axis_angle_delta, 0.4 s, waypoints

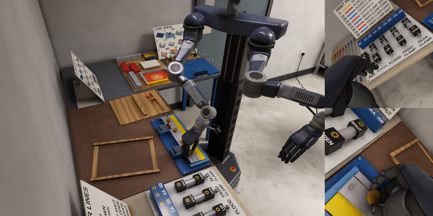R 510 134 55, 0 -1 -100, 97 -22 0, 11, tips 13 32 124, 29 66 125, 5 49 119, -10 43 56, -22 42 51. L 401 560 273, 0 0 -100, -92 38 0, 96, tips 15 12 123, 21 -106 124, 4 -106 125, -13 -107 122, -28 -104 102. Base. Camera 1258 631 1014, -58 -55 -60, -68 73 -1

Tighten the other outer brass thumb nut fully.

right position: 0.1 0.3 0.0; rotation: 0.80 0.23 0.55 0.4; gripper: 4.0; thumb: 0.2 -1.2 0.0; index: -0.5 0.6 0.0; middle: 0.2 3.0 0.6; ring: 0.0 -0.1 0.4; little: 0.0 -0.1 0.3
left position: 0.0 0.0 0.0
base: 0.0 0.0 -0.1
